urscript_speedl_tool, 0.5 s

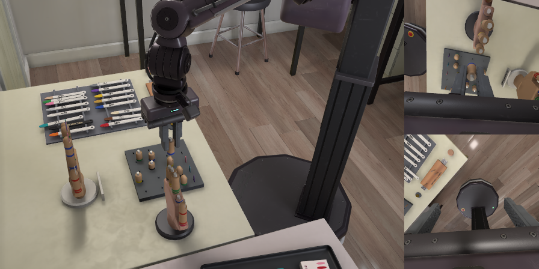R -32 483 1325, 0 100 0, 37 0 93, 110. L -48 645 711, 0 100 0, -90 0 -43, 15. Base. Camera 1626, 2 66 75, 100 -3 0

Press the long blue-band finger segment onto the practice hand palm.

speedl(in_tool([0.000, -0.001, 0.000, 0.00, 0.00, 0.00]), a=5) # right
rq_move(0) # right
speedl(in_tool([0.137, 0.032, -0.054, 0.00, 0.01, 0.16]), a=5) # left
rq_move(254) # left
set_base([0.000, 0.000, 0.000])
